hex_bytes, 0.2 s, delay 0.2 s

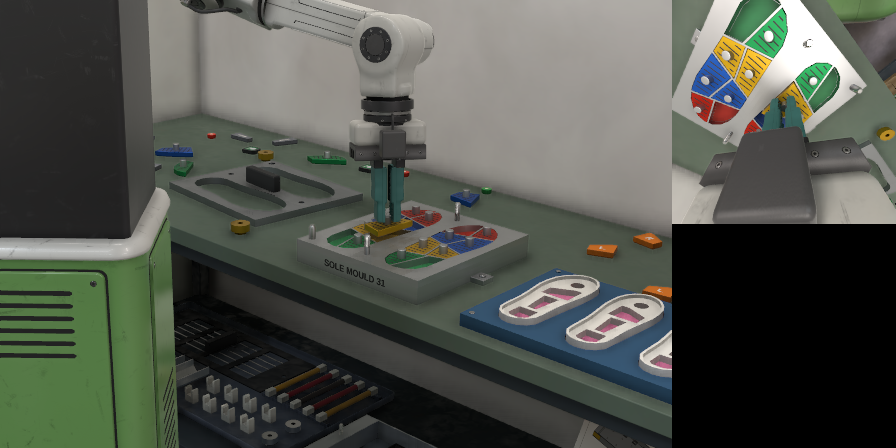R 75 467 1383, 2 99 -14, -99 0 -15, 10. Base. Camera 531, 0 33 94, 100 -1 0

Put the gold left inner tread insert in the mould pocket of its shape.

7F67F5803800800800FFA800800800
